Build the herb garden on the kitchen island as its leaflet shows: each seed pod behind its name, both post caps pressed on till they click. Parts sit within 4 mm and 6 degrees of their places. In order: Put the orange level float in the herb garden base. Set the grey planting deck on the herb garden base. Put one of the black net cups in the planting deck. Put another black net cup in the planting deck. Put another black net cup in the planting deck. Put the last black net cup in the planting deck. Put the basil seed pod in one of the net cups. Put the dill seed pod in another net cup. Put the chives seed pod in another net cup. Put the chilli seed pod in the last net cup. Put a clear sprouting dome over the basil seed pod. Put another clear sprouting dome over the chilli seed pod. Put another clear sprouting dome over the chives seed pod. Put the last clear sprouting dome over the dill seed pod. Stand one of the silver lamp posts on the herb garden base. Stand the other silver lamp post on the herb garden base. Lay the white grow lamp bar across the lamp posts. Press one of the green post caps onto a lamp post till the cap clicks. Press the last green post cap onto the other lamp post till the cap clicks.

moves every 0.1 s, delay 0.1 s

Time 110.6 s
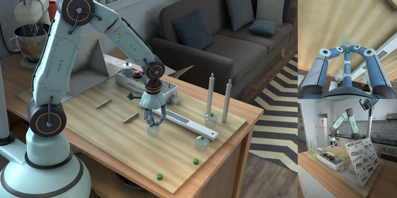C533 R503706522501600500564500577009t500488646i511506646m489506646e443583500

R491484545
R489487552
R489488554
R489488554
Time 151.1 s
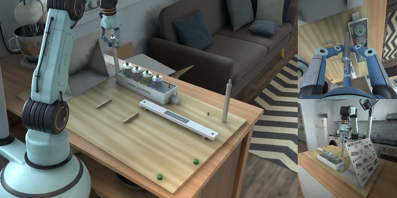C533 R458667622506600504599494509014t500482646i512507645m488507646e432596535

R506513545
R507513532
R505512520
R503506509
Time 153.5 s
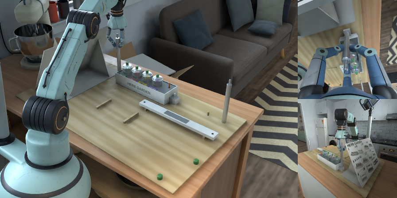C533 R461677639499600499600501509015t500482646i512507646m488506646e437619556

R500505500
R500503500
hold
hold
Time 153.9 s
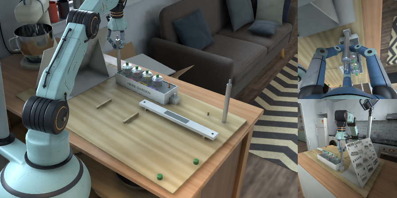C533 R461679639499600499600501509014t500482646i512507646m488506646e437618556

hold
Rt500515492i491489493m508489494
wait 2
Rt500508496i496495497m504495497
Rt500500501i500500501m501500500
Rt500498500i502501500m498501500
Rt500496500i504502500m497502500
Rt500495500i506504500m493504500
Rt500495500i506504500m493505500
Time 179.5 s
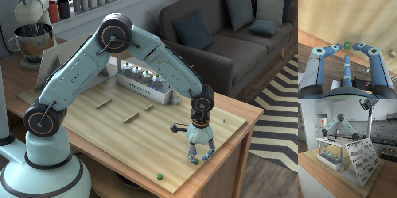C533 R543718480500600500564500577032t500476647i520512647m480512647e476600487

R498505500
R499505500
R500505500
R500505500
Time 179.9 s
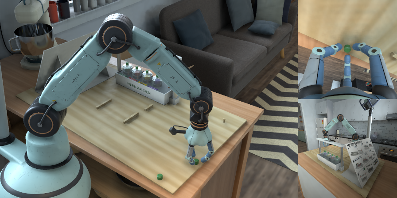C533 R543720480500600500564500577032t500476647i520512647m480512647e476601487

R500506500
R500506500
R500505500
R500500500
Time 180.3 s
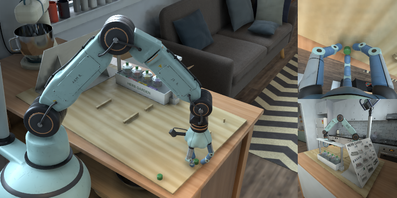C533 R543722480500600500564500577032t500476647i521512647m480512647e477601487

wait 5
Rt500502500i498499500m502499500
Rt500505500i496497500m504497500
hold
Rt500505500i496497500m505497500
Rt500505500i495497500m505497500
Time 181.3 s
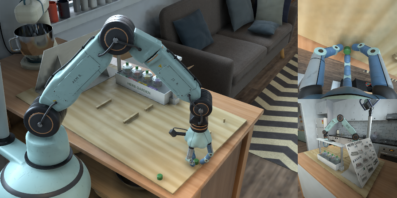C533 R543722480500600500564500577024t500480647i517510647m483510647e477601487

Rt500505500m505497500
Rt500505500i495498500m505497500
Rt500502499i496498498m504498498
Rt500506497i491495495m509495495
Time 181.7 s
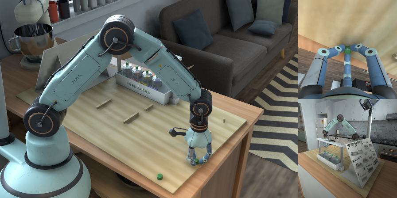C533 R543721479500600500564500577017t500484647i515508648m486508648e477601487

Rt500510494i486492491m514492491
R500494505t500511494
R498484513
R496475524500500499500t500510495i487493493
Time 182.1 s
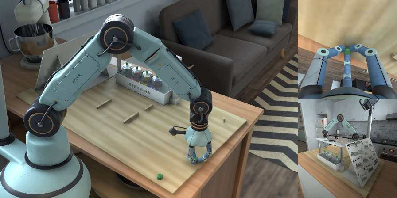C533 R542717483500600500564500577015t500485646i514507646m487507646e475600489

R495469533
R494466539
R494466539
R495466539
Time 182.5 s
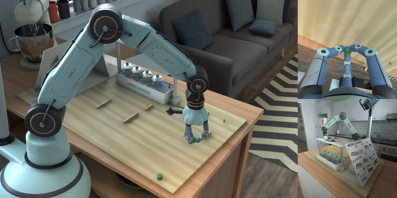C533 R540704498501600500564500577015t500485646i514507646m487507646e466594495

R495465540
R494465540
R494466539
R494467539
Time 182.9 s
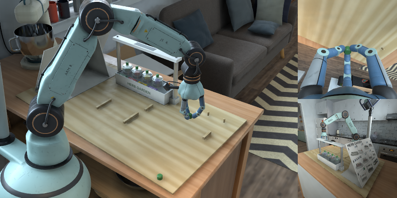C533 R538689515501600499564500577015t500485646i514507646m487507646e459590499

R494466539
R494466540
R495465540501500500500
R495467539
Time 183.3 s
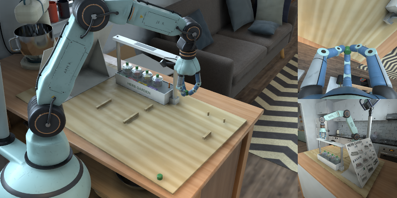C533 R535674532501600499564500577015t500485646i514507646m487507646e455589503

R494467540
R494470542
R493474546
R493482548
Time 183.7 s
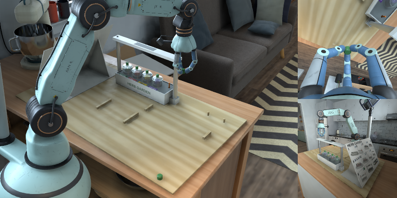C533 R532660551501600500564500577015t500485646i514507646m487507646e455591509

R492487550
R492493551
R492499550
R494505541
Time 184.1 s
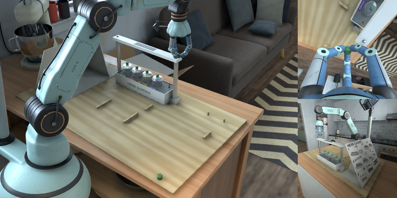C533 R529657573501600499564500577015t500485646i514507646m487507646e459598520

R496509527
R498508514
hold
hold
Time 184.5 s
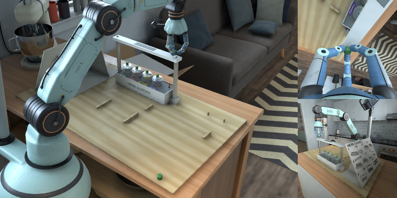C533 R528660581501600499564500577015t500485646i514507646m487507646e461601524

hold
hold
R503501500
R505502500
R504502500
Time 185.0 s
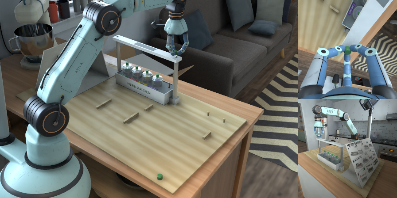C533 R529660581501600500564499577015t500485646i514507646m487507646e461602525

R502501500
hold
hold
hold
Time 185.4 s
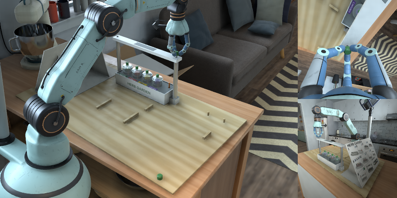C533 R529660581501600500564499577015t500485646i514507646m487507646e462603525

R500501500
R500503500
R500504500
R500504500
R500503500
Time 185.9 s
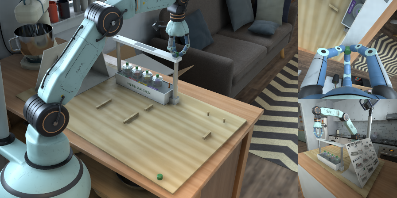C533 R529662581501600500564499577015t500485646i514507646m487507646e462602525

R500503500
R500504500
R500504500
R500504500
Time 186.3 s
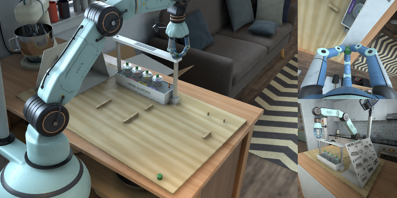C533 R529663581501600500564499577015t500485646i514507646m487507646e462602525

R500504500
R500504500
hold
R501500500
hold
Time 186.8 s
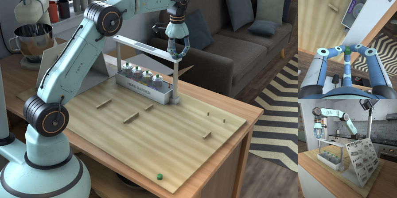C533 R529664581501600500564499577015t500485646i514508646m487507646e462602525

Rt500509496i487494493m514493492
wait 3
Rm514494493
Rt500504498i494497497m507497497
Rt500499500i501500500m499500500
Rt500497500i502501500m498501500
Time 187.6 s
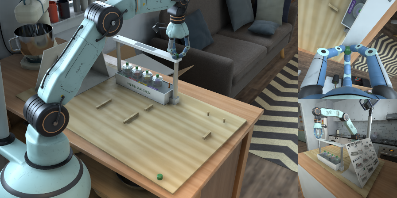C533 R529663581501600500564499577017t500484646i515508646m486508647e462602525

Rt500496500i503502500m496502500
R500501501t500495500i504503500m495503500
Rt500494500i505503500m495503500
Rt500494501i505503501
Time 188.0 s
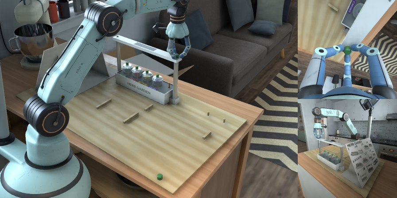C533 R529664581501600500564499577026t500479646i518510646m482510646e462602525

Ri505503501m497502500
R499493498i505503501
R499481496i505503501
R497480483i501501500
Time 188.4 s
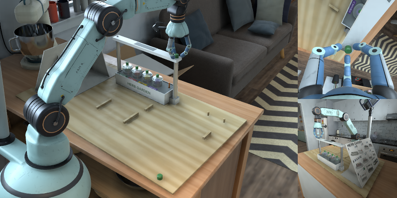C533 R529660580501600500564499577034t500476647i523513647m479512646e461602524

R494492465501500500500i498499500
R493505453
R492516451501500500500
R492524451
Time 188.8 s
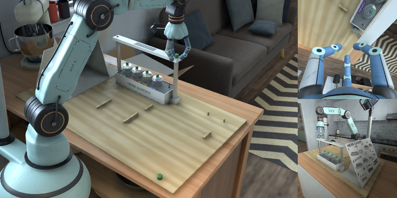C533 R526661562501600502564498577033t500476647i521512647m479512646e453591512

R493525453500500500500
R493524454501500500500
R492525452
R493524453
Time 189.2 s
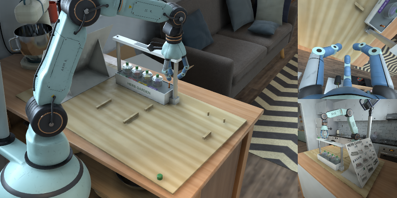C533 R523672541501600504564496577033t500476647i521512647m479512646e446585503

R493525452500500500500
R493525452
R492524453500500499500
R492525453501500499500
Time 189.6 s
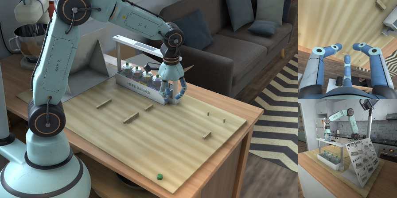C533 R520683520502600505564495577033t500476647i521512647m479512646e442582497

R493525453
R493525452
R493525453500500500500
R493525452
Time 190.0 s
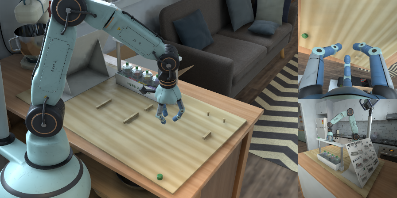C533 R517694500502600507564493577033t500476647i521512647m479512646e443582493

R492525451500500500500
R492525452
R493525453500500500500
R493525453
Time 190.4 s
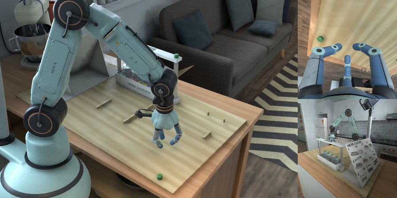C533 R513705479502600509564492577033t500476647i521512647m479512646e449583487

R493525453500500500500
R494522460
R496520471
R497513483
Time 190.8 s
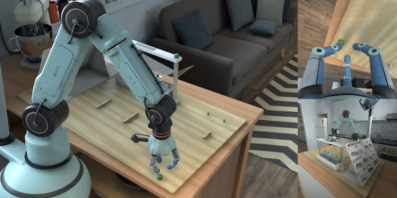C533 R511715461502600510564491577033t500476647i521512647m479512646e457587480

R499505494
hold
hold
hold
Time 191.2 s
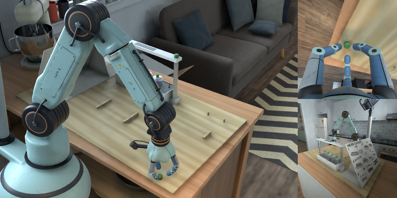C533 R510716460502600509564492577033t500476647i521512647m479512646e457587479

R500501500
R499502500
R498504501
R498505501
R499505501
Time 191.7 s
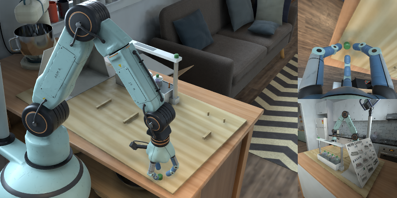C533 R510717460502600509564492577033t500476647i521512647m479512646e458587479

R499505501
R499505500
R499505500
R500505500
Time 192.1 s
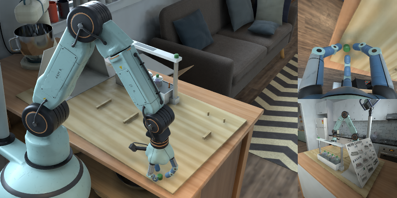C533 R509720460502600509564492577033t500476647i521512647m479512646e460588478

R500506500
R500506500
R500500500
Rt500499501
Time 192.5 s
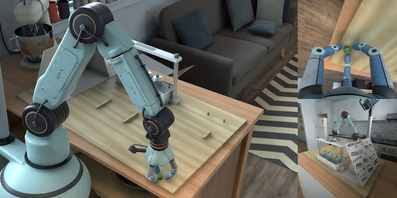C533 R509721460502600508564492577032t500477646i521512647m479512646e460589478

hold
hold
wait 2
Rt500505500i496498500m504498500
Ri495497500
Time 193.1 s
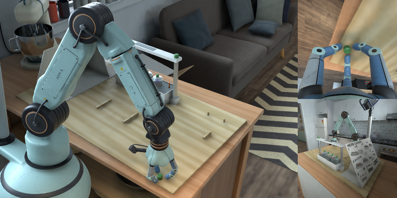C533 R509721460502600509564492577032t500476647i521512647m479512646e460589478

Rt500505500m504498500
Rt500505500i495497500m504497500
Rt500505500i495497500m504497500
Rt500505500i495497500m504497500
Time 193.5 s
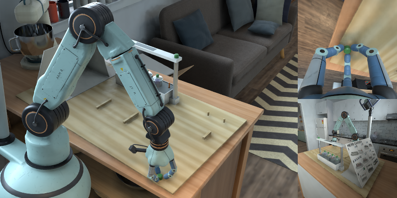C533 R509721460502600509564492577019t500483647i515509647m484509647e460589478

Ri497498500m504498500
Rt500504498i495497497m504498498
Rt500508496i490494494m509495495
Rt500511494i485491491m514492492
Rm514492492
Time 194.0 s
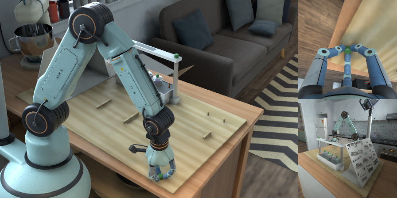C533 R509721460502600509564492577015t500485647i513508647m486508646e460589478

Ri486492492
hold
R500499501
R498494508
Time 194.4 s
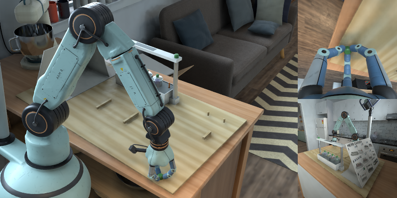C533 R509721460502600509564492577015t500485646i513508647m486508646e460589478

R495487518
R491482532
R489481543
R487480547
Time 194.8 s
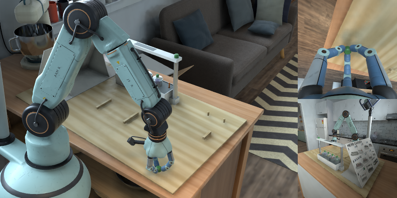C533 R506715470503600508564492577015t500485646i513508647m486508646e451584485

R487480548
R487480548
R487479549
R487479550
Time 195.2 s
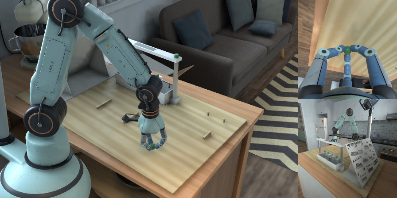C533 R501706491503600508564493577015t500485646i513508647m486508646e437580492

R487480549502500500500
R487479548
R487479548
R487480548
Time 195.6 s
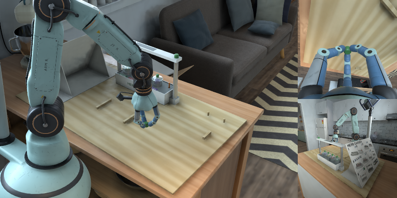C533 R494696515503600508564492576015t500486646i513508647m486508646e427578493

R487479550
R488479550
R488479549
R487479548
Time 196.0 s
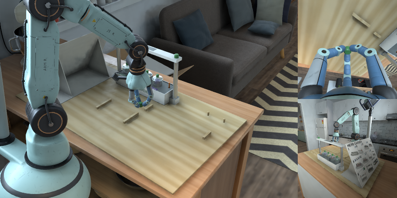C533 R489687536503600508564492577015t500486646i513507646m486508646e424578493

R487480548
R487480549
R488480549
R488479549
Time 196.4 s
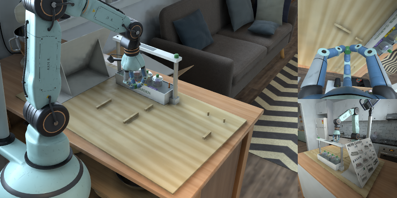C533 R484679554504600508564492577015t500486646i513507646m486508646e426578496

R488479549
R487479549
R487480549
R487480548
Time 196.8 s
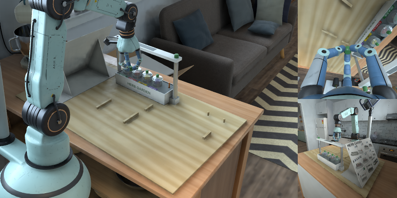C533 R478670576503600508564492577015t500486646i513507647m486508646e429580504

R487480548
R487480548
R487481548
R487484548
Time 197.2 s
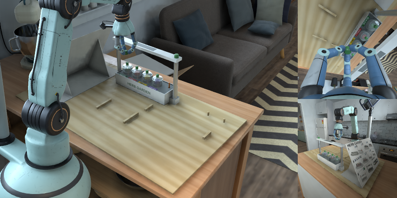C533 R472661597503600508564492577015t500486646i513507647m486508646e432585516

R486487550
R485491550
R484493551i485494492m514494492
R484497551
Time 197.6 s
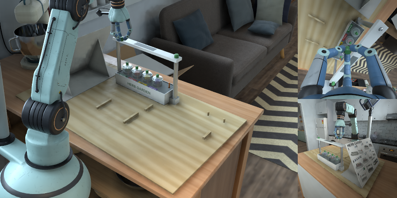C533 R466656618503600508564492577015t500486646i513507647m486508646e434595534

R484501550
R488506538
R492510524
R496507512
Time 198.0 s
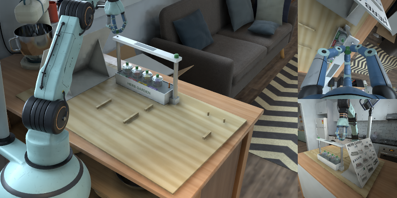C533 R460657637503600508564492577015t500486646i513508647m486508646e434610550

R499503504501501500500
hold
R501500499501500500500
hold
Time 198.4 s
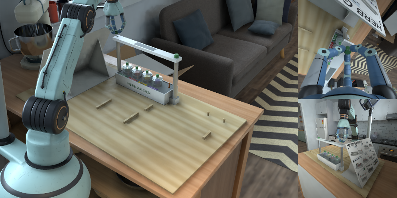C533 R459659639504600508564491576015t500486646i513508647m486508646e434610550

hold
R500500500
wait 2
R501502501498500501500
R502504501497500502500
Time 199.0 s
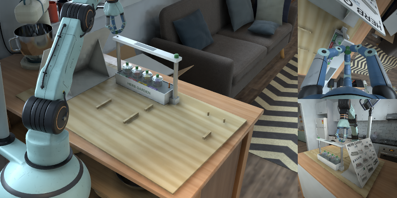C533 R459658639503600509564491576015t500486646i513508647m486508646e434611551

R503505502497500503500
R503505501497500502500
R502505500497500501500
R501504500
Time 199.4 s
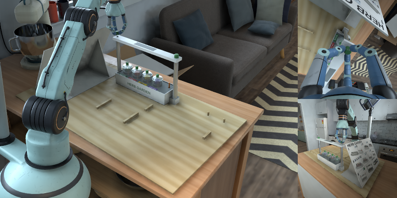C533 R460661639500600504564497576015t500486646i513508647m486508646e436618555

R500504500
R500504500
R500504500
R500504500
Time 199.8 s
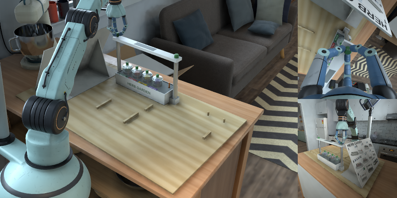C533 R460662639500600503564498576015t500486646i513508647m486508646e436617555

R500504500
R500505500
Rt500508496i486493492
hold
